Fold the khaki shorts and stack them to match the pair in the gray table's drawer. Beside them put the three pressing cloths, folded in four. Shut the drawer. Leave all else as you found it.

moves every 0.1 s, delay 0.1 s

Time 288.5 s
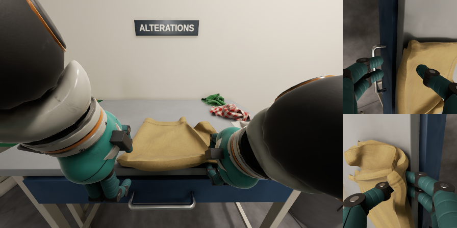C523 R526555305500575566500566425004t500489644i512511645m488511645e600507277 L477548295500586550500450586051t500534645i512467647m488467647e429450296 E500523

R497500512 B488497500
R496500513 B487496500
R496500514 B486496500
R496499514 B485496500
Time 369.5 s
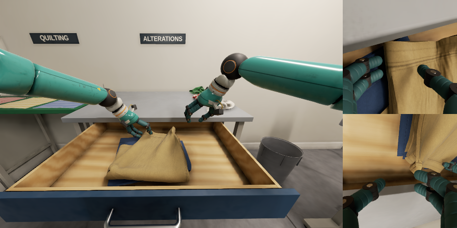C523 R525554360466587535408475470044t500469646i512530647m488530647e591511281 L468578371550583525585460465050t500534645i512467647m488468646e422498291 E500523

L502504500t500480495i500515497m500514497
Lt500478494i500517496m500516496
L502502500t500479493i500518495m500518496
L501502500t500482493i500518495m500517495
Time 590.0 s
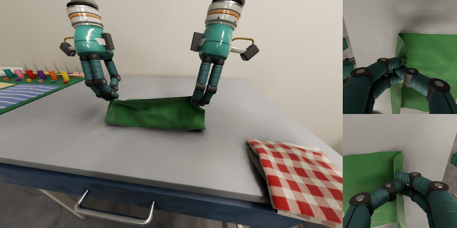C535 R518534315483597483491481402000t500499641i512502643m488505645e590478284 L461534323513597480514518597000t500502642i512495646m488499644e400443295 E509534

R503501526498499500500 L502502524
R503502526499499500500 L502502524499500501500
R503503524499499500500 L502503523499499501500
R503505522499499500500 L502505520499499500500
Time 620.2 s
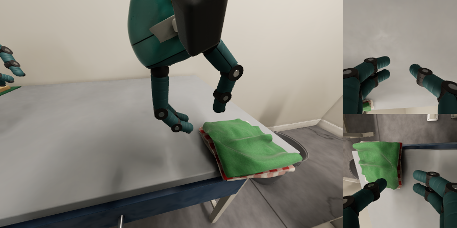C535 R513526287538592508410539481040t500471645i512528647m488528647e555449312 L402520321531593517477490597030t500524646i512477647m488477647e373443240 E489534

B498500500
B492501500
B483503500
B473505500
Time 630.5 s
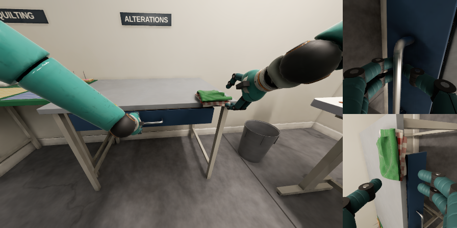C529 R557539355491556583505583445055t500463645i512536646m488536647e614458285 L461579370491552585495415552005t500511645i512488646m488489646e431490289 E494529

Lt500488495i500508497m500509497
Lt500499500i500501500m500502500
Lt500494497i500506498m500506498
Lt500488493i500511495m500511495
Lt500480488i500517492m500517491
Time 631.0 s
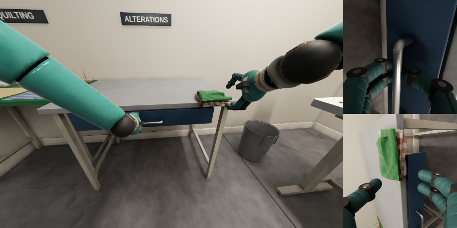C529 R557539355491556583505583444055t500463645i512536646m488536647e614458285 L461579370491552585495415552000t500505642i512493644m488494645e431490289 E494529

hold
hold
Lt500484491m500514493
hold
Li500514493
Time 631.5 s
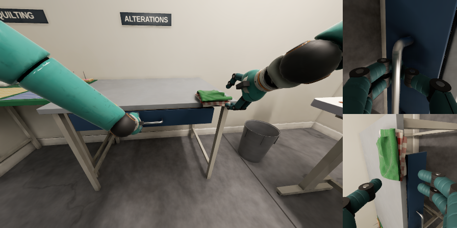C529 R557539355491556583505583444055t500463645i512536646m488536647e615458285 L460579370491552585495415552000t500502642i512496644m488497644e431490289 E494529

Lt500484490m500515493
Lt500483490
hold
L501500496i500514493m500515492
L501500493
L501500491t500482489i500515493
L502500488m500516492
L502500485
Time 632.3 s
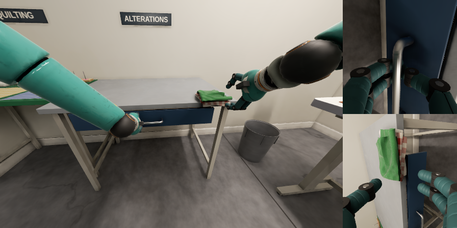C529 R557539355491556582505583444055t500463645i512536646m488536647e614457285 L460579369491552585495414552000t500502642i512497644m488497644e431489289 E494529

L502500483t500481488i500515492
L502500480m500516491
L503500478
L503500475e495494501
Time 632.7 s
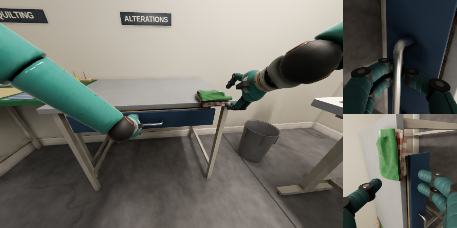C529 R557539355491556582505583444055t500463645i512536646m488536647e614457285 L461579364491552585495414552000t500503642i512497644m488498645e429489289 E494529

L503500471e495494500
L503500468e493496499
L503500465e493497499
L504500462
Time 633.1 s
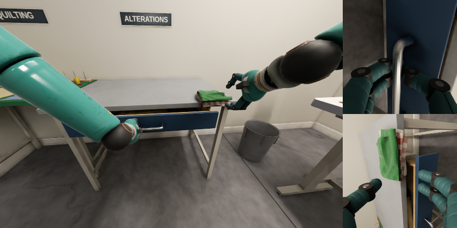C529 R557539355491556583505583444055t500463645i512536646m488536647e614458285 L462579354491552585495414551000t500503642i512497644m488498645e427487289 E494529

L504500459e488504496
L504500457e484509493
L504500455
L504500453
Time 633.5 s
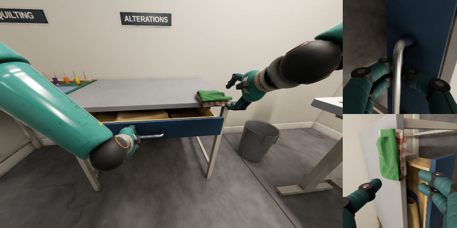C529 R557539355491556583505583444055t500463645i512536646m488536647e614458285 L463579340491552585495415552000t500503642i512497644m488498645e422490287 E494529

L504500452
L504500452
L504500452
L504500453e502512496
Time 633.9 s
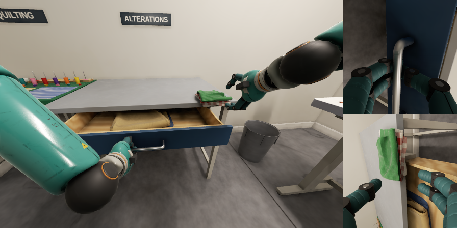C529 R557539355491556582505583444055t500463645i512536646m488536647e614458285 L465579323491552585495414551000t500503642i512497644m488498645e421495285 E494529

L503500454e504513496
L503500456e503515495
L503500457i500516491e503516494
L502500460e504516494
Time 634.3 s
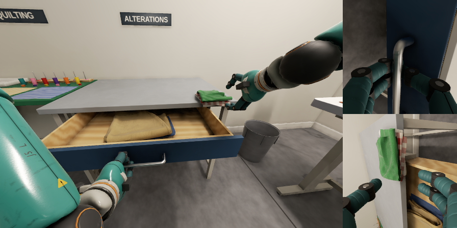C529 R557539355491556582505583444055t500463645i512536646m488536647e614458285 L467579307491552585495414551000t500503642i512497644m488498645e423500283 E494529

L502500462e503516493
L502500466e498519490
L501500469e493520486
L501500472e490520485
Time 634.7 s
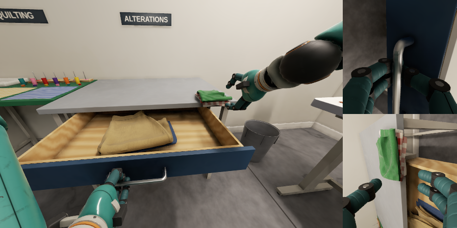C529 R557539355491556582505583444055t500463645i512536646m488536647e614458285 L468579295491552585495414552000t500503643i512497644m488498645e422507279 E494529

L500500474e490519485
L500500478e492516487
L500500481e494513489
L499500483t500481489e494511490
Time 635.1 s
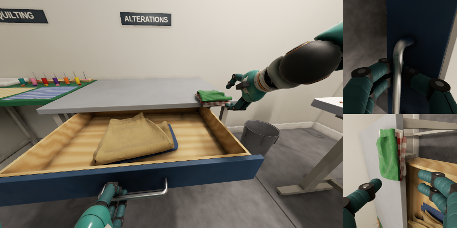C529 R557539355491556582505583444055t500463645i512536646m488536647e614458285 L469579288491552585495414551000t500503643i512497644m488498645e419513274 E494529

L499500484499501500500e494510490
L499500486e494509491
L499500488e495508492
L499500490e497506494
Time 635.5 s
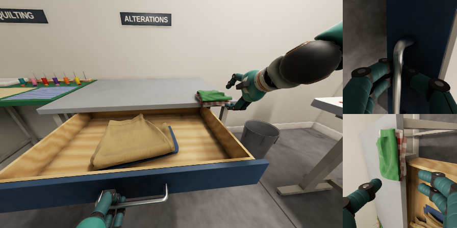C529 R557539355491556582505583444055t500463645i512536646m488536647e614458285 L469579284492552585495415552000t500503643i512497644m488498645e417516271 E494529

hold
hold
R504505503503500500500t500499500i500501500m500501500
R508510507507500500500 L499500494e495504493
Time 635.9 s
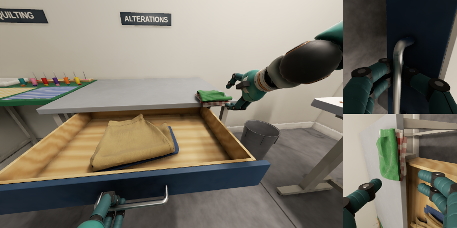C529 R557539356491555583505583445055t500463645i512536646m488536647e615459285 L469579284492552585495415552000t500503643i512497644m488498645e417517271 E494529

R510512508508500501500 Le492506491
R509511508508500501500i500501500 L499500495i500515492m500516491
R508512509507500501500 Le494505493
R507511510507500501500
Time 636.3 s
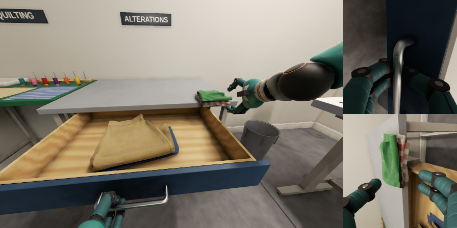C529 R561545360491546589504589455057t500462645i512536646m488536647e615466285 L469579284491552585495415552000t500502643i512497644m488498645e414518268 E494529

R505511509507500500500 L499500496e494505492
R503511509507500500500 Le493506492
R500511510507500501500 L499500497
R499512511507501501500
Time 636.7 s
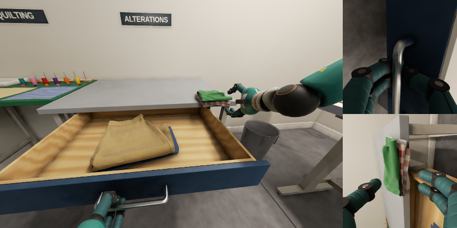C529 R563549364490536593504593464057t500462645i512537646m488536647e613474287 L469579284491552585495415552000t500502643i512498644m488498645e412520266 E494529

R499512511507500501500 L500500497
R499512510507500500500 L500500498
R499511510506500500500 Li500515492m500516491
R499511510506500501500 L500500499t500480487
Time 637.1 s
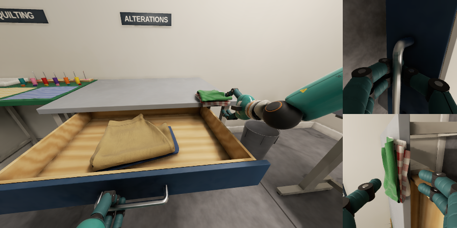C529 R563554369490526596503597474057t500462645i512537646m488536647e609482288 L469579284491552585495415552000t500502643i512498644m488498645e412520266 E494529

R500507506
hold
hold
Lt500481488
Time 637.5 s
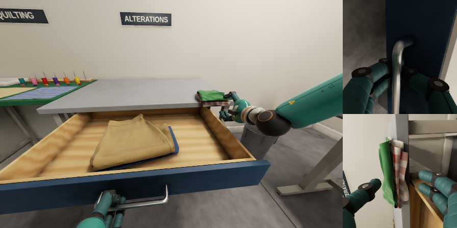C529 R562557371490522597502598478057t500462645i512537646m488536647e607485289 L469579285491552585495415552000t500501642i512498644m488498645e412520266 E494529

hold
hold
R500499500
R500499501
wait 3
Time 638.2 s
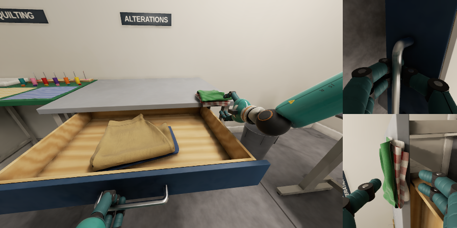C529 R562556372490522597502598478057t500462645i512537646m488536647e607485289 L469579285491552585495415552000t500501642i512498644m488498645e412520266 E494529

R498500508t500497500i500502500m500503500e493499504
R497500516e489500507
R496500518t500498500
R498502516m500501500 Li500516492
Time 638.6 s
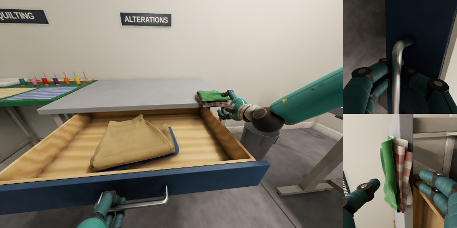C529 R561557377490522597502598478061t500460645i512538646m488539647e604486291 L469580285491552585495415552000t500501642i512498644m488498645e412520266 E494529

R498499514
R499499511
R498499509
R499499509 Lm500517491
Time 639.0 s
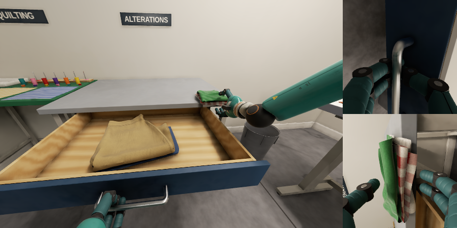C529 R561557382490522597502598478061t500460645i512538646m488539647e601487292 L469580285491552585495415552000t500501642i512498645m488498645e412520266 E494529

R499500509
R499500508
R499500504
hold
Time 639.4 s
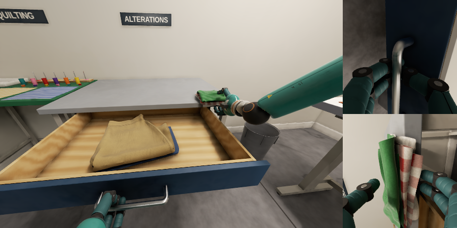C529 R560557386490522597502598478061t500460645i512538646m488539647e599488293 L469580285491552585495415552000t500501642i512498645m488498645e412520266 E494529

hold
R500498500
R500497500t500504500i500497500m500497500
R500496500t500503500
R501497499i500498500
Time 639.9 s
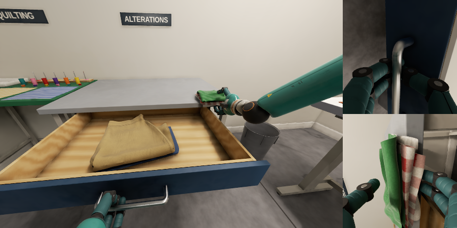C529 R560556386490522597502598478059t500462645i512537646m488538647e600487293 L469580285491552585495415552000t500501642i512498645m488498645e412520266 E494529

R501496499t500507499i500494499m500494499
R500496500t500505500i500495500m500495500
R500497500t500505500m500495500
R500497499t500504500i500496500m500495500
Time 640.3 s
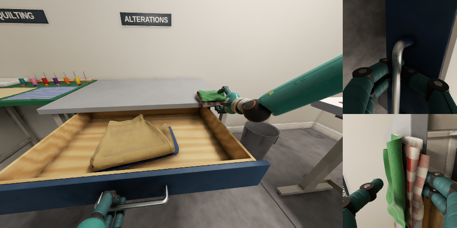C529 R560554386490522597502598478048t500467645i512532646m488533646e600486293 L469580285491552585495415552000t500501642i512498645m488498645e412520266 E494529

R500496500t500504500i500496500m500495500
R500495501t500504500i500496500m500495500
R500495501t500504500i500496500m500495500
R500495501t500504500i500496500m500495500
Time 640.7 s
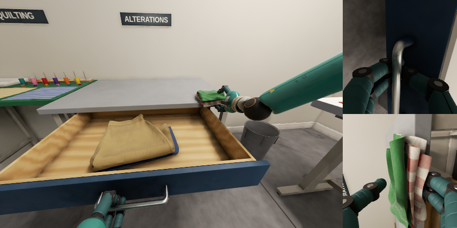C529 R560553386490522597502598478039t500472645i512528646m488527646e601484293 L469580285491552585495415552000t500501642i512498645m488498645e412520266 E494529

R499497502t500504500i500496500m500495500
R499498503t500504500i500496500m500495500
R499499503t500504500i500496500m500495500
R500499502t500504500i500496500m500496500
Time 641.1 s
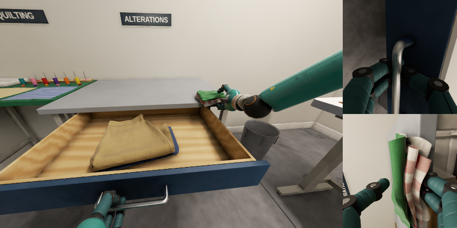C529 R560552387490522597502598478029t500477645i512524646m488522646e601484293 L469580285491552585495415552000t500501642i512498645m488499645e412520266 E494529

Rt500504500i500496500m500497500
R500499501i500496500
Rt500504500i500496500m500496500
Rt500504500i500496500m500496500
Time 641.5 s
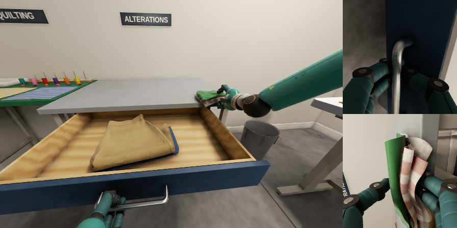C529 R560551388490522597502598478021t500481645i512520646m488518646e601484293 L469580285491552585495415552000t500501642i512498645m488498645e412520266 E494529

Ri500496500
Ri500498500
Rt500506498i500495498m500495498
Rt500501500i500499500m500499500
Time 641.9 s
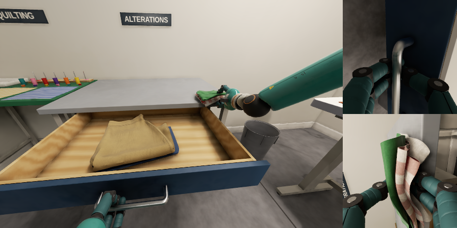C529 R560551388490522597502598478013t500485645i512516646m488514646e601484293 L469580285491552585495415552000t500501642i512498645m488499645e412520266 E494529

Rt500503499i500497499m500497499
R500500500t500501501i500498501m500498501
Rt500501501i500497501m500498501
Rt500499500i500501500m500500501
R500500500t500505498i500496498m500495498
Rt500501499i500498499m500498499
Rt500505499i500495499m500496498
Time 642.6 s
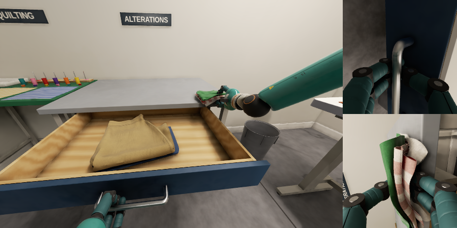C529 R560552388490522597502598478006t500489644i512513646m488511646e601484293 L469580285491552585495415552000t500501642i512498645m488498645e412520266 E494529

Rt500502501i500497501m500496500
hold
Rt500503501i500496501m500496501
Rt500505500i500494500m500495500
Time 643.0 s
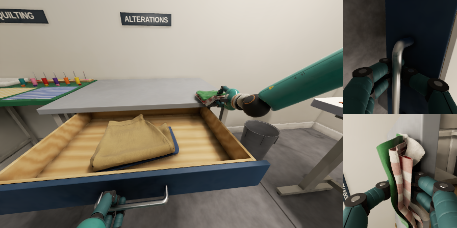C529 R560552388490522597502598478005t500489646i512511648m488510648e601484293 L469580285491552585495415552000t500501642i512498645m488498645e412520266 E494529

Rt500506499i500493499m500493499
Rt500501499i500492499m500492499
Ri500491498m500496498
Rt500508497i500493497m500493497
Rt500515494i500491495m500490495
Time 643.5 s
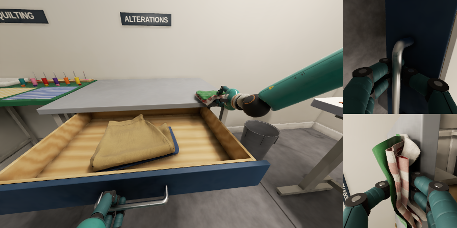C529 R560552388490522597502598478004t500487647i512508648m488508648e601484293 L469580285491552585495415552000t500501642i512498645m488498645e412520266 E494529

Rt500519492i500488494m500487494
hold
Ri500487494
R500500500
hold
R500497501499500500500
R500491501497500499500
R500486502496500499500
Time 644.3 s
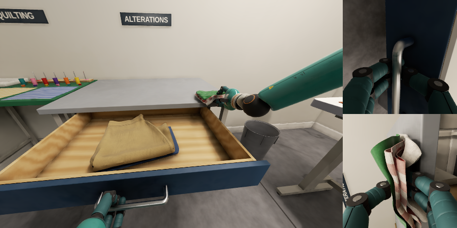C529 R560551388490523597502597477003t500489646i512509648m488508648e601482293 L469580285491552585495415552000t500501642i512498645m488499645e412520266 E494529

R500486502496500500500
R500487502495500500500e502481502
R499487502494500499500
R500487503493500499500
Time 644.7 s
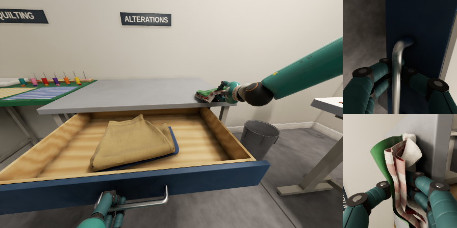C529 R560545389490530595503595470003t500489646i512509648m488508648e602474294 L469580285491552585495415552000t500501642i512498645m488499645e412520266 E494529

R500488502493500499500
R500487502493500500500
R500487502493500500500
R499490502494500499500
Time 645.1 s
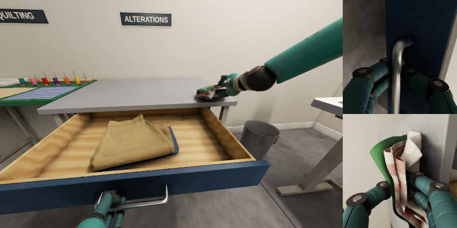C529 R560540390491540591504592460003t500489646i512509648m488508648e603466294 L469580285491552585495415552000t500501642i512498645m488499645e412520266 E494529

hold
hold
hold
hold
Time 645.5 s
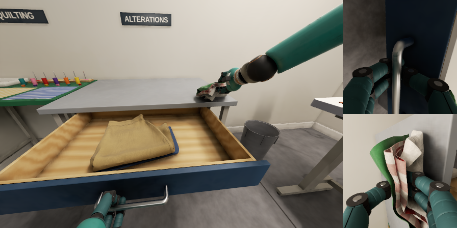C529 R560538390491544589505590456003t500489646i512509648m488508648e602464295 L469580285491552585495415552000t500501642i512498645m488499645e412520266 E494529

hold
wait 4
R500498500
R500493501495500500500
R500487503490500499500
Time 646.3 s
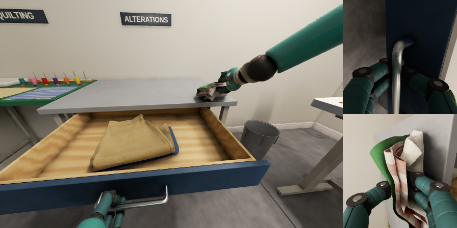C529 R560537390491546588505589454003t500489646i512509648m488509648e601462295 L469580285491552585495415552000t500501642i512498645m488499645e412520266 E494529

R500484504488500499500
R499485503488500499500 Li500516491
R499484502488500499500
R499484502489500499500e482470502
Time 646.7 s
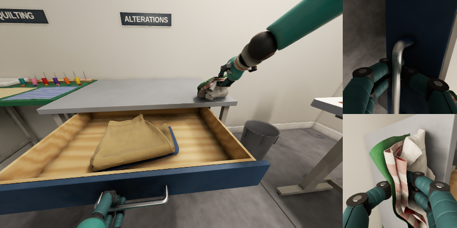C529 R560531392492561579506579439003t500489646i512509648m488509648e595448296 L469580285491552585495415552000t500501642i512498645m488499645e412520266 E494529

R498485501489500499500e481474502
R498487499489500499500e475473503
R497485498490501499500e475473501
R497485498491501499500e485482499
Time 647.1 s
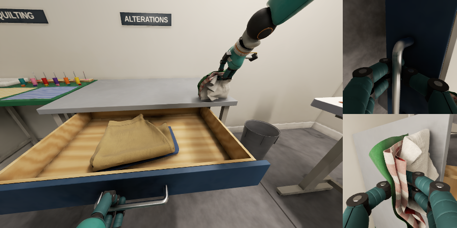C529 R559524392493573568507569428003t500489646i512509648m488509648e586436297 L469579285491552585495415552000t500501642i512498645m488499645e412520266 E494529

R497488496491501499500
R494490493491500499500
R490493490492500499500
R487495487493500500500e505499498
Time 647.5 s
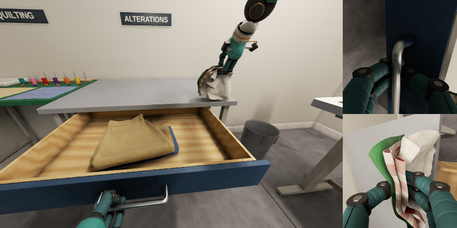C529 R556520389495581559508559420003t500489646i512509648m488509648e585434296 L469579285491552585495415552000t500501642i512498645m488499645e412520266 E494529

R484497485495500500500e506500498
R483499484496500500500e505500498
R482500483497500500500e504500499
R482500483497500499500e503500499
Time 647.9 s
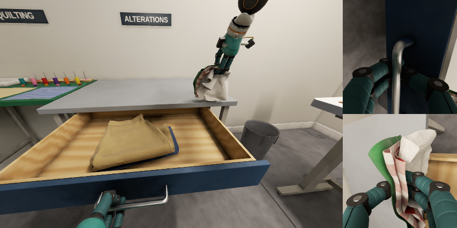C529 R549520382495584554508554416003t500489646i512509648m488509648e587434295 L469579285491552585495415552000t500501642i512498645m488499645e412520266 E494529

R483501484497500499500e502502501
R483503485497500500500
R484504487497500500500
R484504489
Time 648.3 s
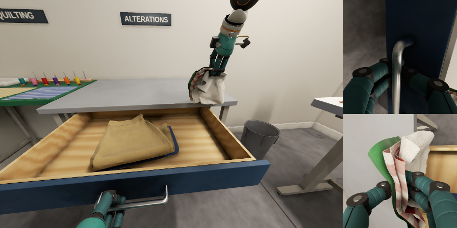C529 R542520376495587550508550414003t500489646i512509648m488509648e586434296 L469579285491552585495415552000t500501642i512498645m488499645e412520266 E494529

R485508490499500500500
R486509492499500500500
R487510492
R487509492499500500500
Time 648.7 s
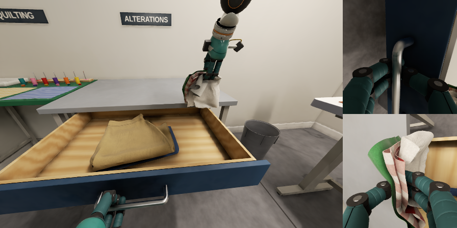C529 R535524372495587549509549413003t500489646i512509648m488509648e583434297 L469579285491552585495415552000t500501642i512498645m488499645e412520266 E494529

R487510492
R486509492
R491506495
R497502498
